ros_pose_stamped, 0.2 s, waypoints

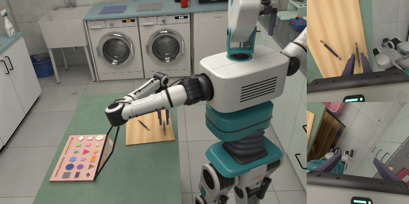R 315 -307 392, 0 0 -100, 0 -100 0, 128. L 298 265 46, 0 0 -100, -37 -93 0, 24. Base. Camera -816 691 963, 79 -27 -55, -37 -92 -8
right_pose: {position: {x: 0.3147, y: -0.3073, z: 0.3916}, orientation: {x: -1.000, y: 0.000, z: 0.000, w: 0.000}}
right_gripper: {position: 0.1280}
left_pose: {position: {x: 0.2977, y: 0.2650, z: 0.0459}, orientation: {x: 0.982, y: -0.187, z: 0.001, w: 0.000}}
left_gripper: {position: 0.0241}
base: {forward: 0.0000, left: 0.0000, turn_left: 0.000}

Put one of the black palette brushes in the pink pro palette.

right_pose: {position: {x: 0.3146, y: -0.3073, z: 0.3916}, orientation: {x: -1.000, y: 0.000, z: 0.000, w: 0.000}}
left_pose: {position: {x: 0.2923, y: 0.2675, z: 0.0349}, orientation: {x: 0.982, y: -0.187, z: 0.001, w: 0.000}}
